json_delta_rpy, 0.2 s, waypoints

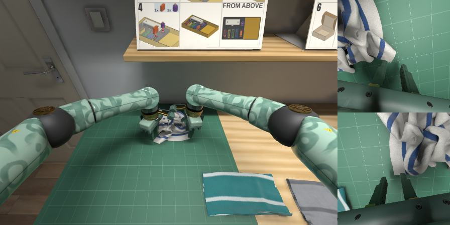R 582 -95 845, -2 5 -100, 99 15 -1, 30. L 565 68 844, -3 -4 -100, -90 43 1, 30. Base. Head 0 43. Camera 153 0 1369, 73 0 -68, 0 -100 0

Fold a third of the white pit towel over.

{"right": {"position": {"x": 14.5, "y": 1.1, "z": -5.7}, "rotation": {"roll": -0.5, "pitch": -0.5, "yaw": 1.0}}, "left": {"position": {"x": 14.5, "y": -3.1, "z": -5.6}, "rotation": {"roll": 0.5, "pitch": -0.5, "yaw": -1.5}}, "base": {"forward": 0.0, "left": 0.1, "turn_left": 0.0}, "head": {"pan": 0.0, "tilt": 0.1}}
